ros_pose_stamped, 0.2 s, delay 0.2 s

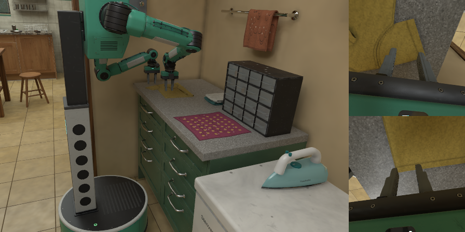R 483 125 969, 0 0 -100, 100 -7 0, 32. L 436 353 959, 0 1 -100, -100 7 0, 39. Base. Camera -186 -1489 1485, 38 85 -38, 92 -39 5
right_pose: {position: {x: 0.4829, y: 0.1246, z: 0.9692}, orientation: {x: -0.730, y: -0.683, z: 0.000, w: 0.002}}
right_gripper: {position: 0.0322}
left_pose: {position: {x: 0.4361, y: 0.3529, z: 0.9588}, orientation: {x: -0.682, y: 0.732, z: 0.002, w: 0.003}}
left_gripper: {position: 0.0393}
base: {forward: 0.0000, left: 0.0000, turn_left: 0.000}

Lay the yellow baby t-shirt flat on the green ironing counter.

right_pose: {position: {x: 0.4806, y: 0.1236, z: 0.9577}, orientation: {x: -0.730, y: -0.683, z: 0.000, w: 0.002}}
left_pose: {position: {x: 0.4338, y: 0.3529, z: 0.9500}, orientation: {x: -0.682, y: 0.732, z: 0.003, w: 0.003}}
base: {forward: 0.0000, left: 0.0001, turn_left: 0.001}
